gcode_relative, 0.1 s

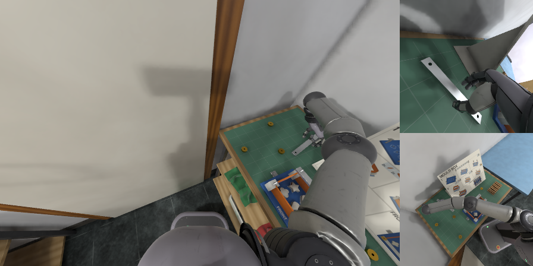R 464 -523 816, 0 0 -100, -84 -55 0, 36, tips 12 15 105, 20 64 106, 5 64 105, -9 34 56. Base. Head 0 54. Camera 124 -2 1351, 58 0 -81, 0 -100 0

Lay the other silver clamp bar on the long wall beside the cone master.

G91 G1 X-1.5 Y-1.1 Z-5.8 A0.0 B0.0 C0.0 S27.8
M100 (thumb) 0.0 2.6 0.0
M100 (index) 0.0 -3.1 0.0
M100 (middle) 0.0 -2.5 0.0
